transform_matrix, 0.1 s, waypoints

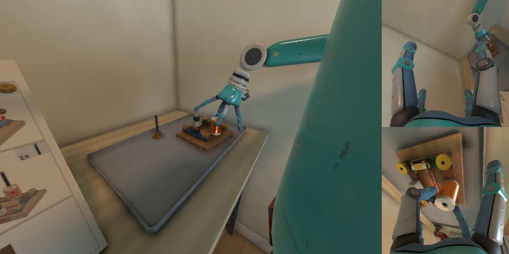R 330 -471 87, 34 17 -92, -47 88 -1, 46, tips 0 -30 123, 90 0 114, 0 30 123, -85 0 117. L 338 -20 425, 28 -96 -7, -92 -25 -29, 126, tips 0 73 123, 73 0 123, 0 -73 123, -73 0 123. Base. Head -51 24. Camera 134 -72 252, 57 -71 -41, -78 -62 0
right matrix: -0.815 -0.469 0.341 0.330 -0.438 0.883 0.168 -0.471 -0.380 -0.012 -0.925 0.087; gripper: 0.046; thumb: 0.000 -0.030 0.123; index: 0.090 0.000 0.114; middle: 0.000 0.030 0.123; ring: -0.085 0.000 0.117
left matrix: -0.265 -0.923 0.278 0.338 -0.147 -0.246 -0.958 -0.020 0.953 -0.294 -0.071 0.425; gripper: 0.126; thumb: 0.000 0.073 0.123; index: 0.073 0.000 0.123; middle: 0.000 -0.073 0.123; ring: -0.073 0.000 0.123
base: 0.000 0.000 0.000
head: -0.898 0.418

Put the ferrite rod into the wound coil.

right matrix: -0.815 -0.469 0.341 0.330 -0.438 0.883 0.168 -0.471 -0.380 -0.013 -0.925 0.087; gripper: 0.047; index: 0.095 0.000 0.109; ring: -0.094 0.000 0.111
left matrix: -0.265 -0.923 0.278 0.338 -0.147 -0.246 -0.958 -0.020 0.953 -0.295 -0.070 0.424
head: -0.896 0.416
